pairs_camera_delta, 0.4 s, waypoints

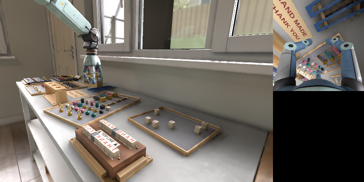R -253 -55 834, -3 97 24, 98 7 -19, 99, tips 0 -28 147, 28 16 147, -97 56 127. Base. Camera 1003, 2 -97 -25

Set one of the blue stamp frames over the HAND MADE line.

position x=+17 y=-2 z=+47 rotation rx=-0.4 ry=+32.6 rz=+7.9 grip=+1 thumb thumb_x=+0 thumb_y=-1 thumb_z=+0 index index_x=+0 index_y=+0 index_z=+0 middle middle_x=+0 middle_y=+0 middle_z=-1 | base forward=+0 left=+0 turn_left=+0.0
